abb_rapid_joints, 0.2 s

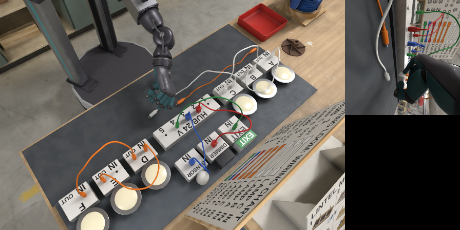R joints 26 70 92 -68 -37 20, 589 -411 52, -26 -75 -61, 94 -33 0, 8, tips 18 29 104, 18 67 105, 6 37 86, -8 31 78, -18 32 70. Torso joints 685. Base. Camera 847 -764 769, -22 43 -87, 88 48 1
MoveAbsJ [25.8,69.9,92.1,-67.8,-37.1,20.0], vmax, fine, tool0;
g_MoveTo 7.9;
Set_thumb [17.8,28.8,103.9];
Set_index [17.8,66.8,105.4];
Set_middle [6.5,36.5,86.5];
Set_ring [-8.3,31.4,78.1];
Set_little [-18.2,32.4,70.2];
Set_torso [684.8];
Set_base [0.0,0.0,0.0];

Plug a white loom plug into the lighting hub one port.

MoveAbsJ [27.0,66.9,93.9,-71.2,-31.9,22.2], vmax, fine, tool0;
g_MoveTo 7.5;
Set_index [17.8,66.6,105.4];
Set_middle [6.4,36.7,86.7];
Set_ring [-8.3,30.9,77.0];
Set_little [-17.9,32.8,70.8];
Set_base [0.0,0.1,0.0];
